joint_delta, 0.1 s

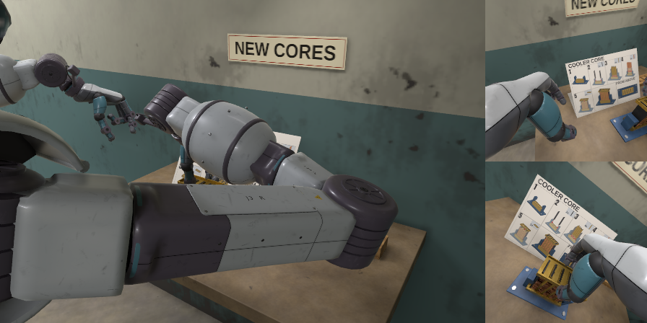R joints 102 33 -72 125 44 -101 79, 644 6 190, 1 0 -100, 100 1 1, 51, tips 22 21 153, 29 93 155, 6 93 154. L joints 95 83 -58 120 85 -54 46, 658 339 265, 0 -42 -91, -100 0 -1, 37, tips 21 -18 153, 22 -98 155, 9 -54 92. Torso joints 415. Base. Camera -34 -603 612, 76 53 -38, 57 -82 -1

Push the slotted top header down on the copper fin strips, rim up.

R493502496500492506499485t501514498i500491499m500495499 L500500500500500500500501t500500500i500500500m500500500 B500500500
